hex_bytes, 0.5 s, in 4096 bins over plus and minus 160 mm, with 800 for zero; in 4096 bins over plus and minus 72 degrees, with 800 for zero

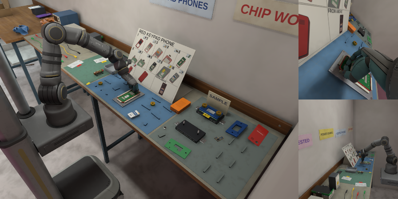R -81 689 921, 7 100 7, 67 0 -74, 0, tips 15 29 90, 16 46 92, 6 37 55. Base. Camera 704, 1 63 78, 100 -1 0

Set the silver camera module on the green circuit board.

800800800800800800ED67F97AF8147FE86E80E800800817800800800
